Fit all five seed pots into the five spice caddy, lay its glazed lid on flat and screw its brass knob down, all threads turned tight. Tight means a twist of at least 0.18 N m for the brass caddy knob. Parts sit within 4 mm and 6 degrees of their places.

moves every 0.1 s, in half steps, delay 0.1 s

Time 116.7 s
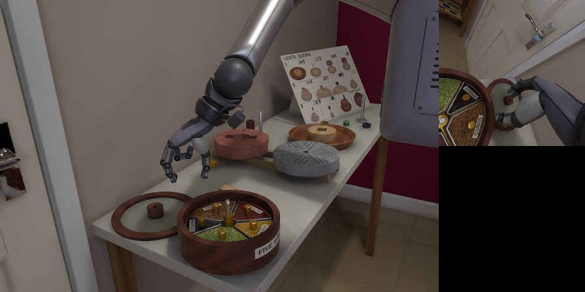C521 R473574411502600498400502508045t513511605i520568606m506568606r492534555e540484446

R421564548503570503500
R446580531503566503500
R465582518501560503500
R480566508501544503500
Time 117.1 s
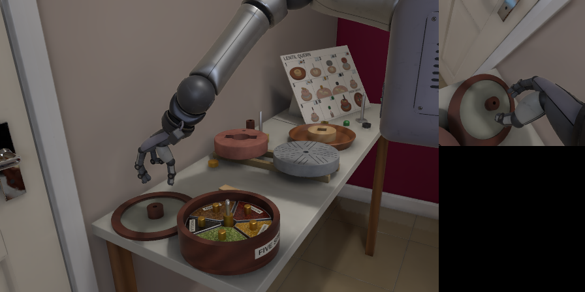C521 R460582418501600499409501542045t513511605i520568606m506568606r492534555e533492441

R491542503502528501500
R497520501502514501500
hold
hold
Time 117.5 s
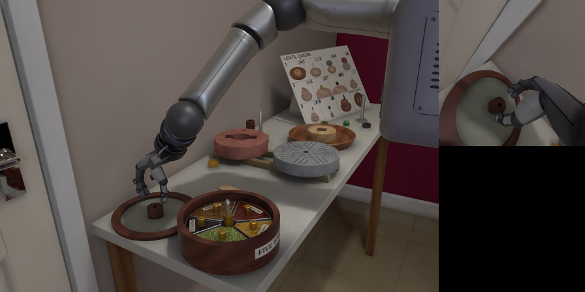C521 R457591420500600500420500560045t513510605i520568606m506568606r492534555e528501436

hold
R501506498
R501516498
R500528500
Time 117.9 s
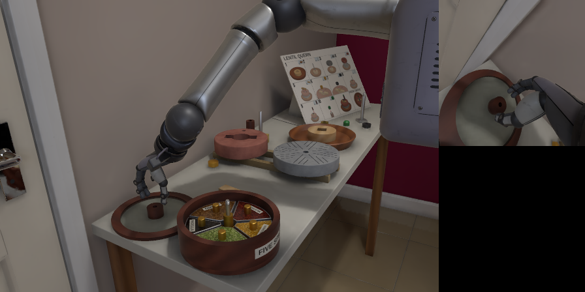C521 R457592420500600500420500560045t513510605i520568606m506568606r492534555e528502436

R500534500
R500530500
R501522498t500505500i500496500m500495500
Rt500506500i500495500m500494500
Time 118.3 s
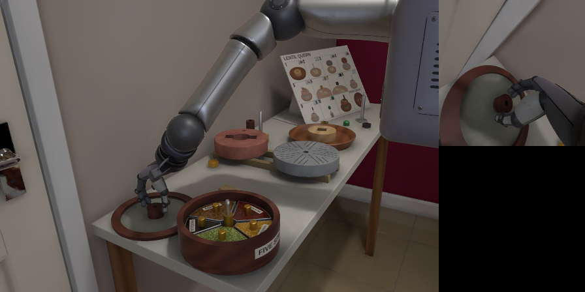C521 R457597420500600500420500560045t513511605i520568606m506568606r492534555e527505435

Ri500495500m500494500
Rt500505500i500494500m500494500
Rt500504500i500494500m500494500
Rt500501500i500494500m500494500
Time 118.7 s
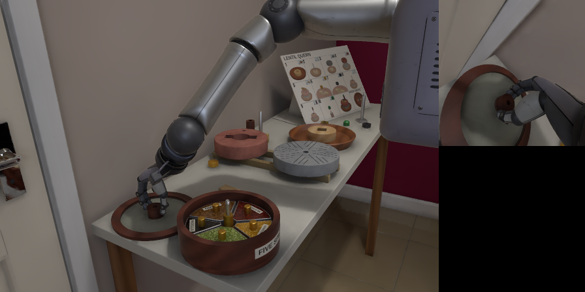C521 R457598420500600500420500560031t513517605i520560606m506560606r492534555e527506435

Ri500499500m500498499
Rt500509498i500496499m500495498
Rt501519496i499493498m499493497r500500498
Rt502524493i499490497m499490496
Rt501519495i499492498m499491497r500500497
R500490500t501516496m500491497
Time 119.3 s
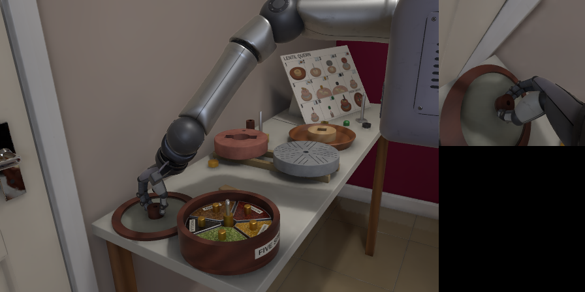C521 R457598420500600500420500560027t513518604i520558605m505558605r492534553e527506435

R500474500r500500498
R500438500r500500498e510460514
R501402498t501518496m500490497r500500498e518438521
R503368497500490500500t501520494i499490497m500489496r500500498
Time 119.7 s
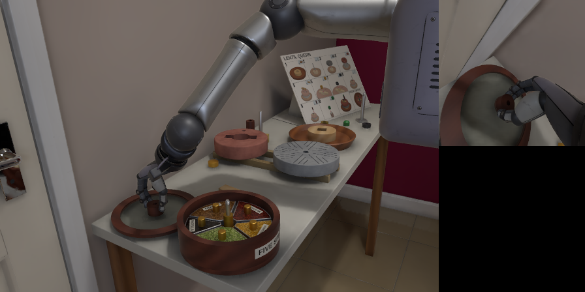C521 R457593420500600500420500560028t513518604i520558605m505558606r492534551e528500436

R506356494500476500500t501522494i499489497m500488496r500500498
R514372490500454500500r500501498
R525404483500434500500
R547444467500418500500e555458552
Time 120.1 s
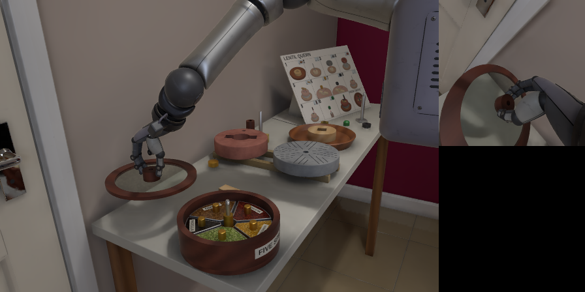C521 R458571419500600500411500546027t512518604i520557605m506558606r492534548e536486442

R569472451500412500500
R601490430500408500500r500501499
R628498412500408500500
R649510400500412500500
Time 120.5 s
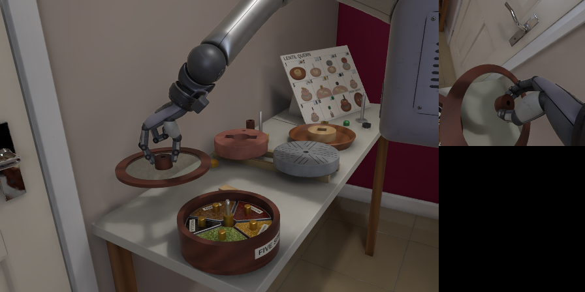C521 R468567412500600500400500504027t512518604i520557605m506558606r492535548e543482448

R652522396500420500500
R622530416498440499500
R582532443498462499500
R542524470t503522493r500501500
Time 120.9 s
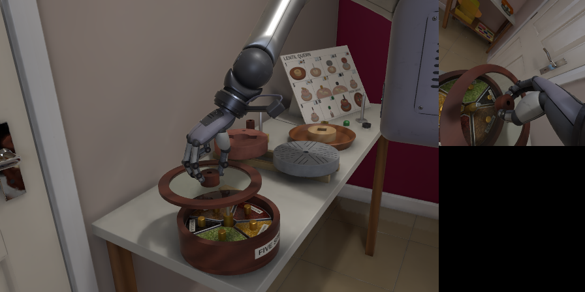C521 R493570395499600500411500455027t512518604i520557605m506558606r492536547e549483455

hold
R506502494
hold
hold
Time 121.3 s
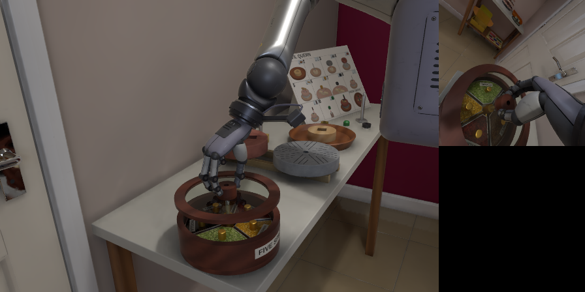C521 R496573392500600500413500451027t513518604i520558605m506558606r492536547e549485456

hold
hold
R501498498502498501500
R501500498
R501504498503500503500
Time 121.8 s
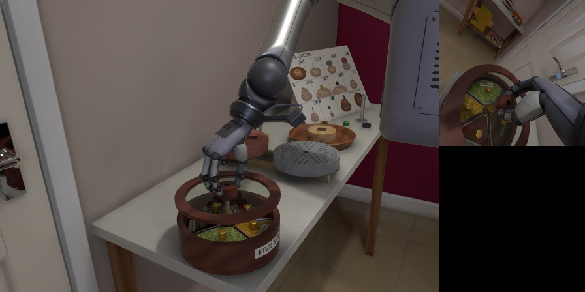C521 R496573392500600500413500451027t513519604i520558605m506558606r492537547e549485456

R501510498
R503516499
R500514500
R500512500
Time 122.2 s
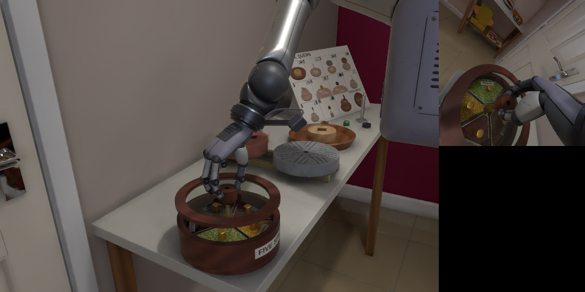C521 R497575392499600501413499451027t513519604i520558605m506558606r492537547e548488457

hold
hold
hold
hold
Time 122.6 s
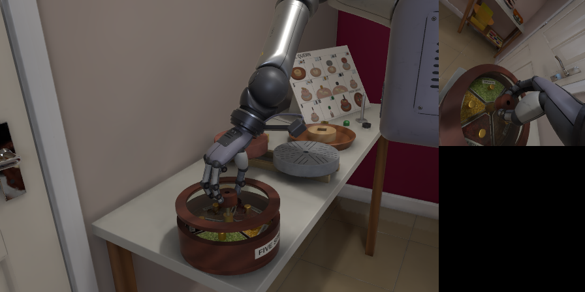C521 R496576393499600501413499451027t513519604i520558605m506558606r492537547e548489457

R501504498
R501512498
R501524498
R501530498
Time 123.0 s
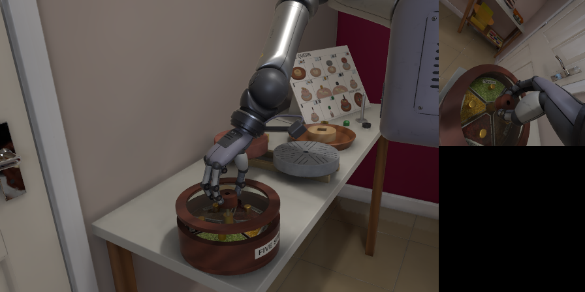C521 R496577393499600501413499451027t513519604i520558605m506558606r492537547e548490457

R501526498
R501520498t502517496i498492498m500491497
Rt501506499i499497499m500497499
Rt500499500i500501500m500501500
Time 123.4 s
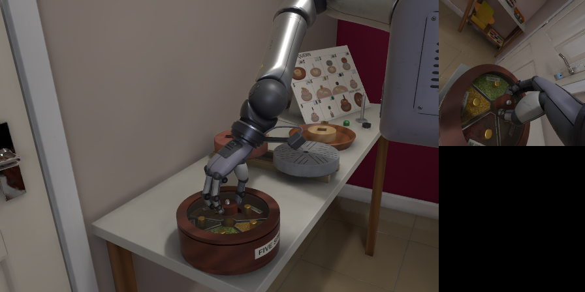C521 R496582393498600501413499451027t513518604i520558605m506558606r492537547e547495458

Rt500498500i501502500m500502500
Rt500497500i500503500m500503500
Rt500496500i500504500m500504500
Rt500496500i500505500m500505500r500498504
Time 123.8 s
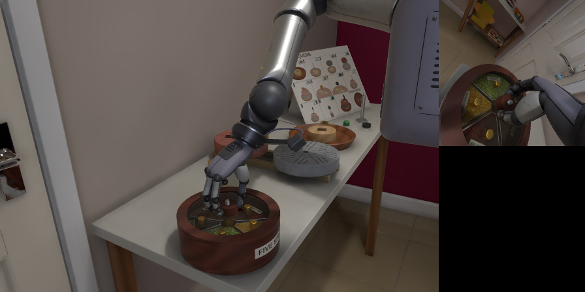C521 R497583393498600501413499451033t513515604i521561605m506561606r492537547e547495458

Rt500498500i500504500m500504499r500499504
Rr500499504
Rt500501500r500499504
R501498498r500499504
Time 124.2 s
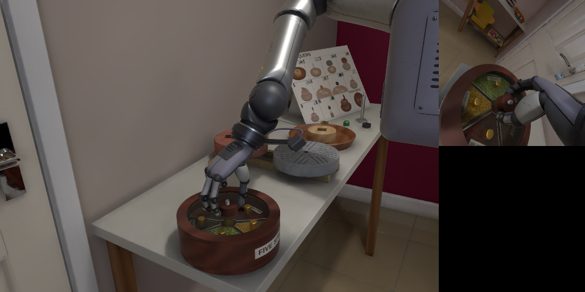C521 R497583393498600501413499451040t513513604i520565605m506566605r492535551e547496458

R501492498m500499500
R499484502
R493482515500502500500r500500501
R482484536500506500500
